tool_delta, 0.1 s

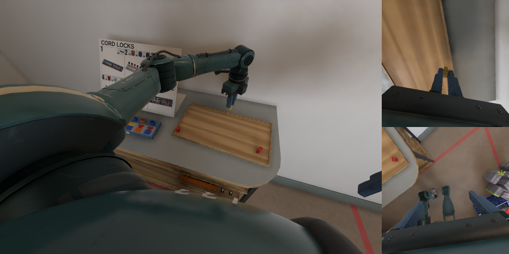R 336 250 51, 0 100 0, 77 0 -64, 110. L 177 429 525, 0 100 0, 74 0 68, 13. Base. Head 40 48. Camera 1282, 0 74 67, 100 0 0

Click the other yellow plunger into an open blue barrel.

R500500500 L513484490500500497487 B500500500
